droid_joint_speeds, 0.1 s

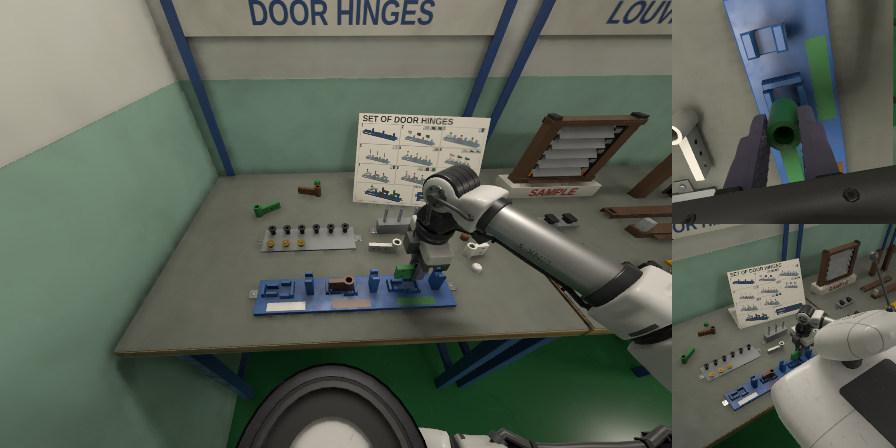R joints 100 103 -78 128 -73 91 -60, 544 -203 86, 1 -2 -100, -100 0 -1, 23. Torso joints 572. Base. Camera 252 -4 518, 72 -3 -69, -4 -100 0

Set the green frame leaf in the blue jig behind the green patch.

[-0.03, -0.02, -0.10, 0.00, -0.06, -0.03, 0.06, 0.86, 0.000, 0.000, 0.000, 0.00]
